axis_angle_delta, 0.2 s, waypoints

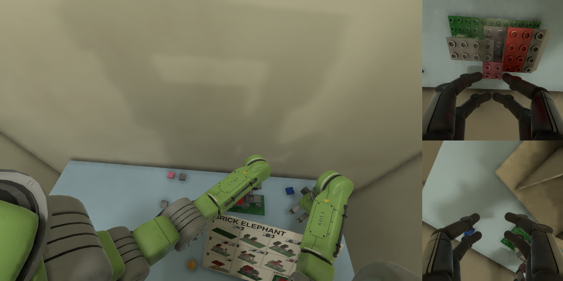R 380 -310 140, 0 -1 -100, -68 73 -1, 42, tips 18 -29 146, 18 29 146, -18 29 146, -18 -28 146. L 476 -89 93, 19 1 -98, -9 100 -1, 32, tips 18 23 146, 18 -25 146, -18 -9 142, -18 8 141. Base. Camera 105 11 930, 57 10 -81, 17 -99 0

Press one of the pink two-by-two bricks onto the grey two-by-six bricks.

right position: 1.0 0.3 0.0; rotation: -0.09 -0.05 0.99 6.7; gripper: 4.2; thumb: 0.0 0.0 0.0; index: 0.0 0.0 0.0; middle: 0.0 0.0 0.0; ring: 0.0 0.0 0.0
left position: -0.1 0.4 1.5; rotation: 0.10 0.01 0.99 0.3; gripper: 4.3; thumb: 0.0 0.5 0.0; index: 0.0 -0.5 0.0; middle: 0.0 -1.5 0.4; ring: 0.0 1.6 0.4
base: 0.0 0.0 0.0
